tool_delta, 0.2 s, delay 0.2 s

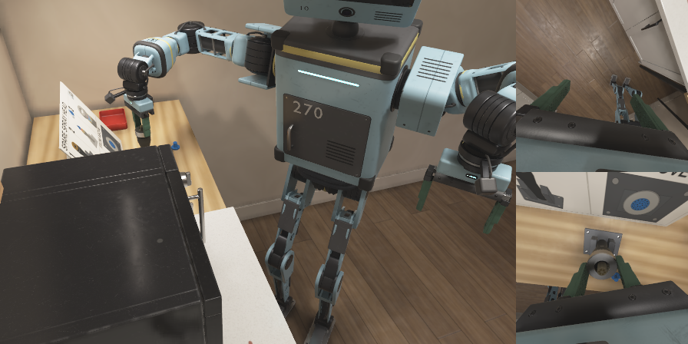R -362 712 1173, 0 100 0, -66 0 75, 49. L 390 511 568, 1 100 1, -87 0 49, 110. Base. Camera 1710, 2 60 80, 100 -4 0

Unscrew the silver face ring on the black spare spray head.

R500500500500500479490 L500500500 B500500500
